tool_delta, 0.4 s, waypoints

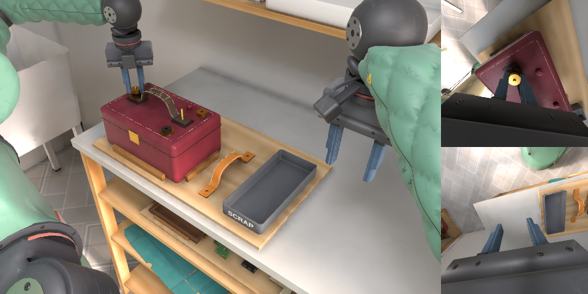R 192 396 451, 0 100 0, -77 0 64, 50. L -231 535 923, 0 100 0, 99 0 10, 23. Camera 708, -1 63 78, 100 1 0

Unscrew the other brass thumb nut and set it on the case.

R500500500 L500500501500500395477
